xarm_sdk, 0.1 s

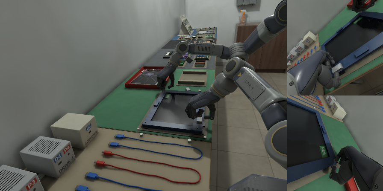R 602 -169 16, 2 2 -100, 71 71 3, 8, tips 18 29 106, 19 61 103, 7 44 74, -10 40 66, -21 39 59. L 400 108 25, 0 0 -100, -100 0 0, 18, tips 17 -25 107, 16 -72 113, 6 -44 74, -10 -40 65, -22 -39 60. Base. Camera 357 760 444, 34 -84 -42, -94 -33 -10
right.set_servo_cartesian([601.9, -169.3, 16.5, 178.3, 0.1, 135.0])
right.set_gripper_position(72)
right.move_thumb(17.6, 29.2, 105.8)
right.move_index(18.6, 60.7, 103.5)
right.move_middle(6.6, 43.9, 74.3)
right.move_ring(-9.9, 40.3, 65.9)
right.move_little(-21.4, 39.3, 59.4)
left.set_servo_cartesian([400.4, 108.3, 25.0, -179.9, 0.0, -90.3])
left.set_gripper_position(161)
left.move_thumb(17.2, -24.7, 106.8)
left.move_index(15.9, -71.9, 112.8)
left.move_middle(6.5, -43.8, 73.8)
left.move_ring(-10.0, -40.5, 65.5)
left.move_little(-21.7, -39.0, 59.6)
base.move(0.0, 0.0, 0.0)

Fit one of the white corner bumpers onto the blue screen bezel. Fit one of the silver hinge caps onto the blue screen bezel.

right.set_servo_cartesian([599.6, -171.4, 18.3, 179.9, 0.0, 135.1])
right.set_gripper_position(110)
right.move_thumb(17.5, 29.1, 106.1)
right.move_index(15.6, 70.3, 113.2)
right.move_middle(6.5, 43.5, 74.0)
right.move_ring(-9.9, 40.4, 65.7)
right.move_little(-20.9, 39.1, 59.3)
left.set_servo_cartesian([401.9, 107.1, 15.8, -180.0, 0.0, -90.3])
left.set_gripper_position(148)
left.move_thumb(17.7, -24.9, 107.1)
left.move_index(16.8, -68.9, 108.2)
left.move_middle(6.5, -43.9, 73.6)
left.move_ring(-10.0, -40.6, 65.4)
left.move_little(-21.4, -39.7, 59.6)
base.move(0.2, 0.0, 0.0)
